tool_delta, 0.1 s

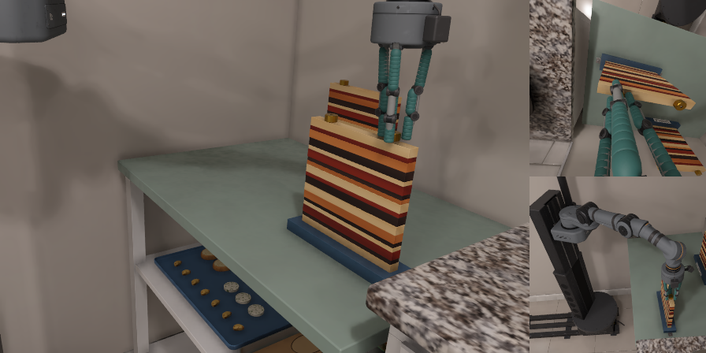R 221 179 751, 3 100 -2, -100 3 -2, 30. Base. Camera 442, 2 34 94, 100 -5 0

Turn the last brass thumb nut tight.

R500500500500500446500 B500500500
